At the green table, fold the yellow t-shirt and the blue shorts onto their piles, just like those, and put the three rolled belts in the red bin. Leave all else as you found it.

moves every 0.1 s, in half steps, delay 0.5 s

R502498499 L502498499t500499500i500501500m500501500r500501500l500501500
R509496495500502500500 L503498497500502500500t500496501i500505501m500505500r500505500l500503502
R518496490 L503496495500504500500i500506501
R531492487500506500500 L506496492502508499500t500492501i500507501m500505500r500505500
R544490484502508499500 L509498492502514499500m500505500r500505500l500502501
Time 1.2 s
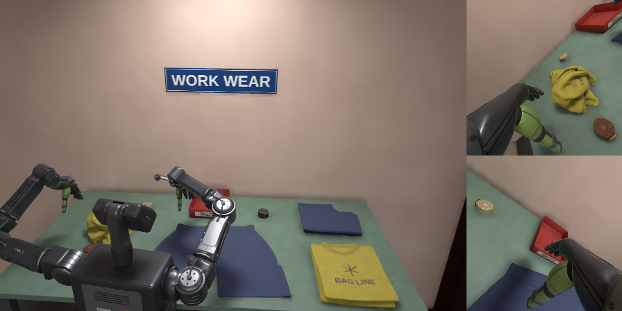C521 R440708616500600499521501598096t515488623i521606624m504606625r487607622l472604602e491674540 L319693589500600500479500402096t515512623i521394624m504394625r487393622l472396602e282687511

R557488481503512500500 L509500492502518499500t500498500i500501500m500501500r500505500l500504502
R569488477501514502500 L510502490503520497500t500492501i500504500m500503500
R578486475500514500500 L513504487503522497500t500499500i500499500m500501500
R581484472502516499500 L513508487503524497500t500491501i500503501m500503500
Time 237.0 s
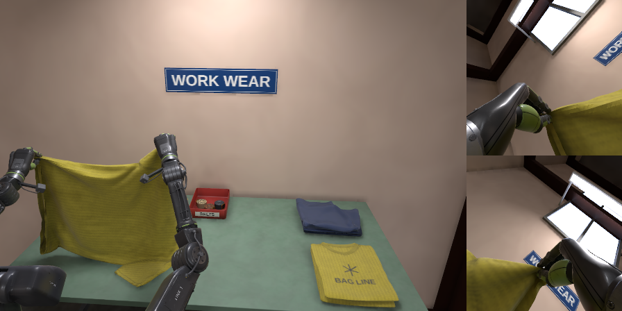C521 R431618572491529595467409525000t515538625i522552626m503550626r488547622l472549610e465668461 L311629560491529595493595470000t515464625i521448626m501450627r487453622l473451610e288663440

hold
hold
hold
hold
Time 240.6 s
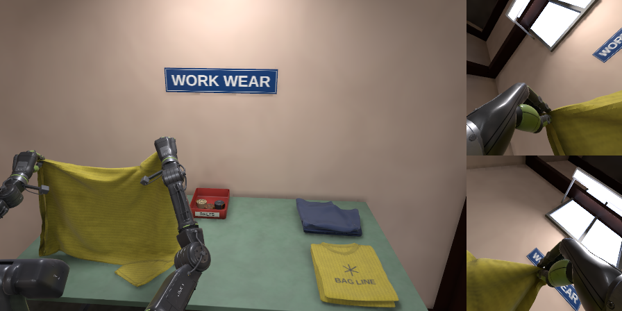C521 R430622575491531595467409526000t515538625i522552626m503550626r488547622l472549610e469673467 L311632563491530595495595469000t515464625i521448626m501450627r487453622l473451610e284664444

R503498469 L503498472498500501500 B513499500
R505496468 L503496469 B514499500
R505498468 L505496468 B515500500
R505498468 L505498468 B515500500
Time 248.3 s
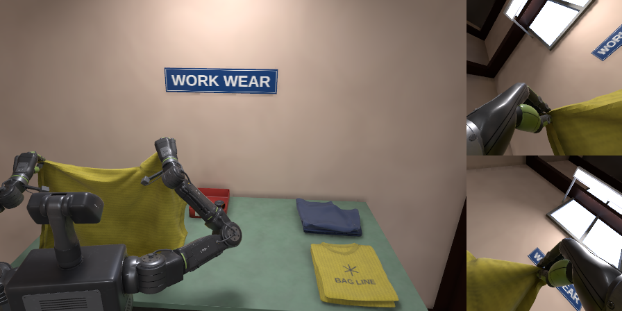C521 R430623578490532594466410527000t515538625i522552626m503550626r488547622l472549610e493686517 L310633566491532594494594467000t515464625i521448626m501450627r487453622l473451610e253667472

R496530542492500499500 L496530542492500499500
R496530542492500499500 L497530544492500499500
R497532541490502500500 L496532545492500499500e511496522
R497532541489502499500 L496532545492500499500
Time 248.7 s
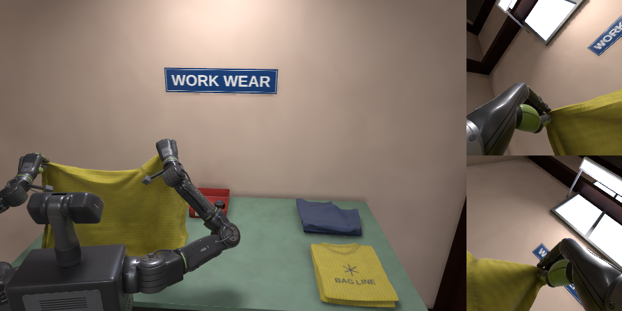C521 R429629586491538592466412533000t515538625i522552626m503550626r488547622l472549610e491688518 L309639574491538592495592462000t515464625i521448626m501450627r487453622l473451610e254668477

R496532542490500498500 L496530542492500499500
R496530542492500499500 L496532542489500499500
R496532542490500500500 L496532542489500499500
R497532541489500499500 L496532542489500499500
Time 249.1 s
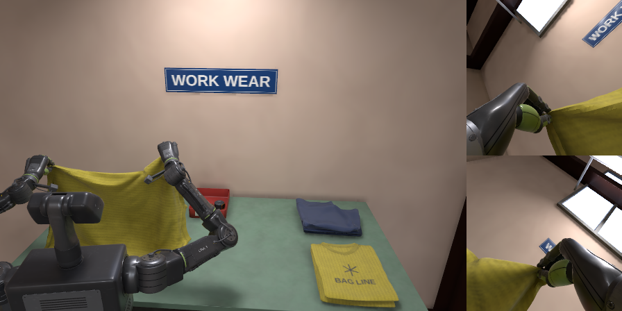C521 R428637595491544589465415539000t515538625i522552626m503550626r488547622l472549610e489690520 L308647584491545589496589455000t515464625i521448626m501450627r487453622l473451610e256668482

R497534541489500499500 L496532542489500499500
R496534539489500499500 L496532542489500499500
R495534541489500499500 L497534541490500498500
R495532541492500499500 L497534541492500499500
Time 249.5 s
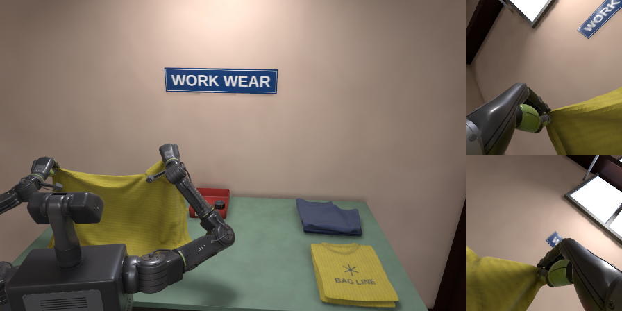C521 R427644605492551585465418546000t515538625i522552626m503550626r488547622l472549610e485692522 L307654594492551585496585448000t515464625i521448626m501450627r487453622l473451610e258669487

R496534542492500499500 L496534542490500500500e519494526
R497536541489500499500 L496534542489500499500
R496534539489500499500 L495532541490500498500
R496532537490500498500 L495532538489500499500
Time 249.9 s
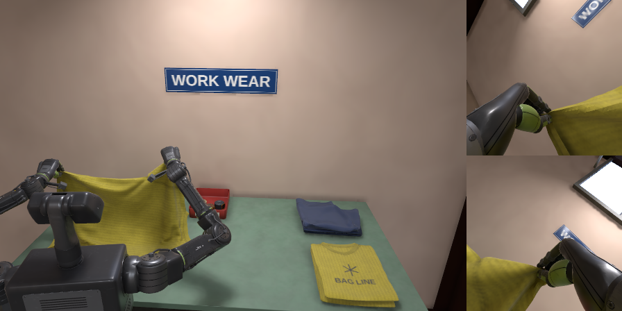C521 R427653614492559581464423553000t515538625i522552626m503550626r488547622l472549610e482692525 L306663604492559581497581441000t515464625i521448626m501450627r487453622l473451610e262670493

R495528532492500499500 L497528534492500499500
R498522525493500501500 L499522527494500499500
R500516518 L500516518496500501500
R500510513497500500500 L499508511497498500500
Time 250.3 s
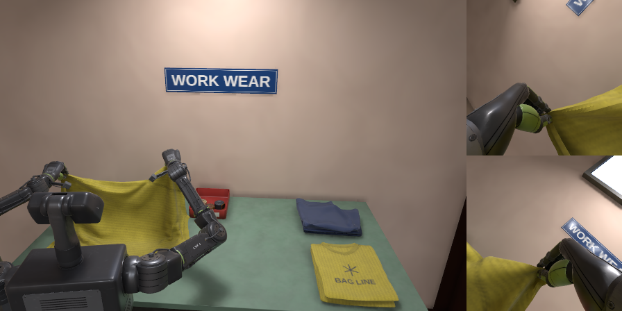C521 R426661623493565576463428559000t515538625i522552626m503550626r488547622l472549610e478693528 L306671613493565576498576435000t515464625i521448626m501450627r487453622l473451610e266669498

L498504504
L500500500500500500500
R500498497
R500498497
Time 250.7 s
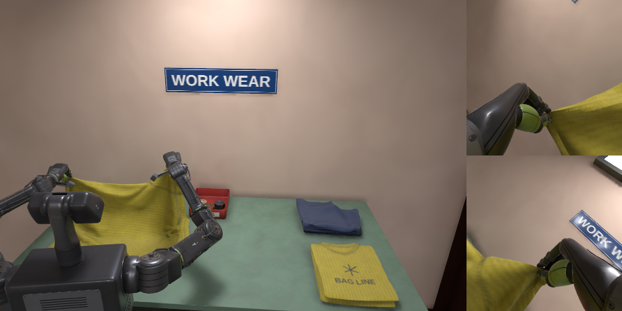C521 R425668630493570571463432563000t515538625i522552626m503550626r488547622l472549610e474693530 L305678620494570571498572430000t515464625i521448626m501450627r487453622l473451610e269670502

hold
hold
hold
hold
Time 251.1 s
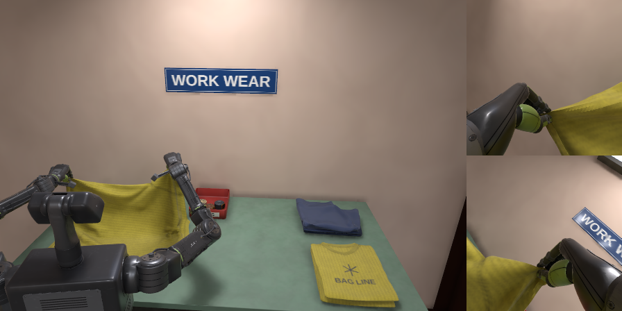C521 R425669631493570571463432564000t515538625i522552626m503550626r488547622l472549610e474692530 L305679622493570571498571429000t515464625i521448626m501450627r487453622l473451610e270670503

R502496499
hold
hold
hold
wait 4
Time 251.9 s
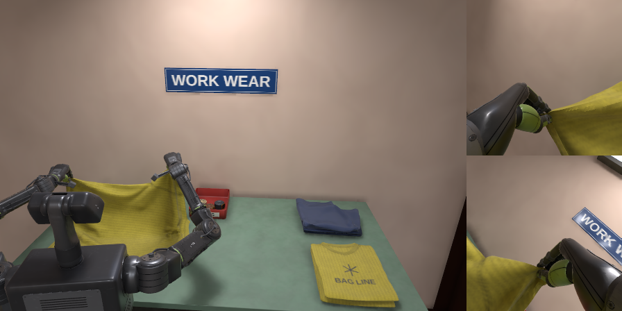C521 R425669632493570571463432564000t515538625i522552626m503550626r488547622l472549610e474692530 L305679622493570571498571429000t515464625i521448626m501450627r487453622l473451610e270670503

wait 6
L502496496
B501501499
R502496496 L502498493 B502502499
R502498496 L502498493 B502504498
R502498496 L502500490 B502505498
R502496493 L503498487500498500500 B503505497
R504496492500498500500 L501498486 B504506497
R506498492 L507496486500498500500 B505507496
R506500492500498500500e512492495 L507498486 B505508495
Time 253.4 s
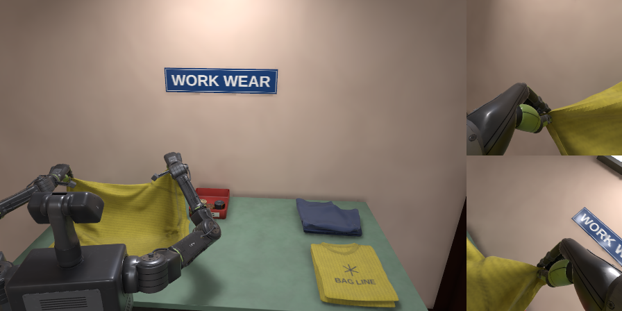C521 R425669632493570571463432564000t515538625i522552626m503550626r488547622l472549610e473692530 L305679622493570571498571429000t515464625i521448626m501450627r487453622l473451610e269670504

R505498493500498500500e509496495 L506498485500498500500 B505508495
R508496491500498500500e509496495 L506498482 B506509494
R505498488e507498496 L506498479500498500500 B507510494
R508498491500498500500e508504494 L509500480498498501500 B507511494
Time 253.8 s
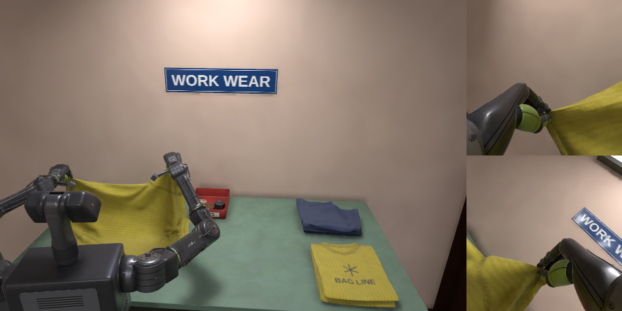C521 R425669632493570571463432564000t515538625i522552626m503550626r488547622l472549610e472693530 L305679621493570571498571429000t515464625i521448626m501450627r487453622l473451610e266670505

R506500492500496500500 L509500480500496500500 B507512494
R507496489500496500500 L508496478500496500500 B508512493
R508496488 L509498477 B508513492
R510496490500498500500 L509498477500498500500 B508513492
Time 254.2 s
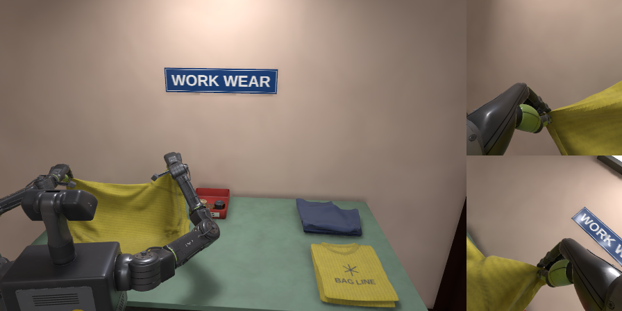C521 R425669632494570571463432564000t515538625i522552626m503550626r488547622l472549610e472692529 L305679622494570571498571429000t515464625i521448626m501450627r487453622l473451610e262670508

R510498487500496500500 L509498477500496500500 B508514492
R510496487500496500500 L511496475500496500500 B509514492
R508498488500496500500 L512496474e497494497 B509514492
R510498490 L511498475500498500500e496494495 B509514492
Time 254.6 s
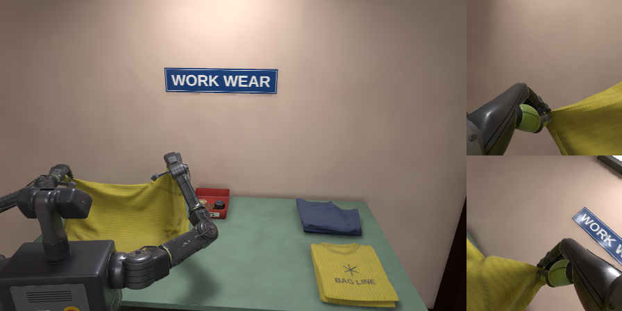C521 R425669632493570571463432564000t515538625i522552626m503550626r488547622l472549610e470692529 L305679622493571571498571429000t515464625i521448626m501450627r487453622l473451610e256670513

R511498488500496500500 L511498475500496500500e497496497 B509515492
R510498487 L511500473500496500500e499500498 B510515492
R507496486500496500500 L510498474500496500500e499498498 B510514492
R508498488 L508498475500496500500 B509514492
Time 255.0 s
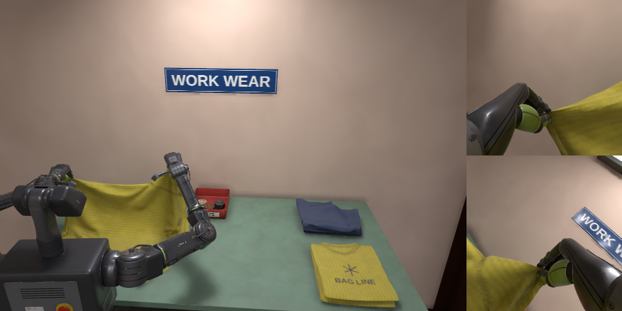C521 R425669632493570571463433564000t515538625i522552626m503550626r488547622l472549610e469692528 L305679622493570571498571429000t515464625i521448626m501450627r487453622l473451610e251670518

R511498488500498500500 L512496474 B509515491
R510496487500496500500 L511496473500496500500 B509514491
R508496488 L508498475 B509514492
R510498490500498500500 L511500478 B508514493
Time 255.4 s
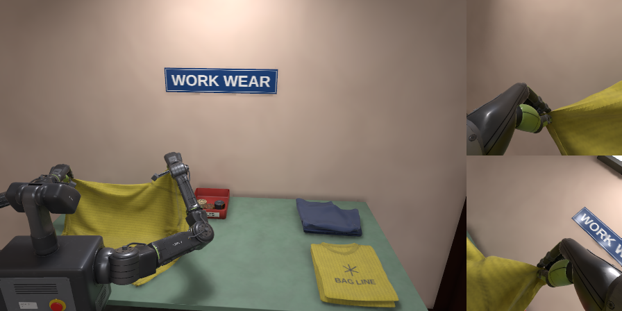C521 R425669632493570571463433564000t515538625i522552626m503550626r488547622l472549610e466693527 L305679622493570571498571429000t515464625i521448626m501450627r487453622l473451610e246670524

R507498489500496500500 L509500477500498500500 B508513493
R505496488 L508498478500496500500 B508512493
R510498490500498500500 L511496478500496500500 B508512493
R508498491500498500500 L511498478 B508512493
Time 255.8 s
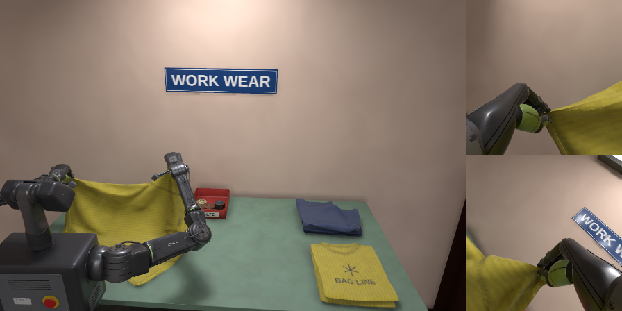C521 R425669632493571571463433564000t515538625i522552626m503550626r488547622l472549610e464693526 L305679622493570571498571429000t515464625i521448626m501450627r487453622l473451610e241669531

R505498491500498500500 L508498481500498500500 B507511493
R505498491500498500500 L506498482498496501500 B506510494
R508498491500498500500 L508498481 B506510495
R508496491500498500500 L506498482500498500500 B506509495
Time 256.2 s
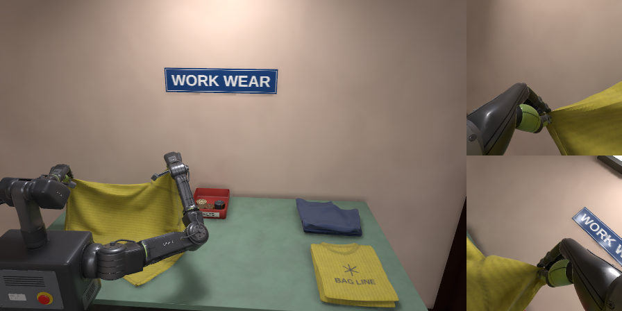C521 R425669632494570571463433564000t515538625i522552626m503550626r488547622l472549610e461693525 L305679622493570571498571429000t515464625i521448626m501450627r487453622l473451610e238669537

R504496492500498500500 L504498486e503490500 B505508495
R502498493500498500500 L503498487e503492500 B504507496
R504496492500498500500 L504496486500498500500 B504506497
R503496495 L504498489 B503505497
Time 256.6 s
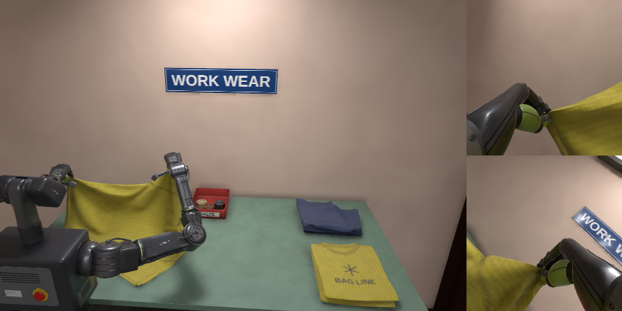C521 R425669632494571571463433564000t515538625i522552626m503550626r488547622l472549610e459693525 L305679622493571570498570429000t515464625i521448626m501450627r487453622l473451610e236669543

R503498497 L504498492 B503504497
R502498496 L502498493 B502504498
L501498494
R499496496
